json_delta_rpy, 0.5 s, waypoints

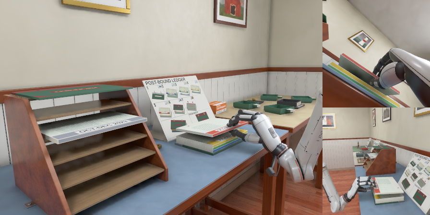R 820 -18 88, 100 5 -4, 3 4 100, 4, tips 18 40 180, 28 66 169, 5 66 165, -16 68 165, -39 81 155. Base. Camera 241 855 351, 74 -64 -18, -66 -75 -2

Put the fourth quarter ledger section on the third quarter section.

{"arm": {"position": {"x": 0.2, "y": -0.4, "z": -3.2}, "rotation": {"roll": -0.3, "pitch": 0.7, "yaw": 0.5}, "grip": 0.00, "thumb": {"thumb_x": 3.3, "thumb_y": 29.7, "thumb_z": -7.7}, "index": {"index_x": -0.1, "index_y": -9.2, "index_z": -4.9}, "middle": {"middle_x": 2.9, "middle_y": -10.1, "middle_z": -7.8}, "ring": {"ring_x": 0.0, "ring_y": -0.2, "ring_z": -0.2}, "little": {"little_x": 0.1, "little_y": 0.2, "little_z": 0.0}}, "base": {"forward": 0.1, "left": 0.0, "turn_left": 0.0}}
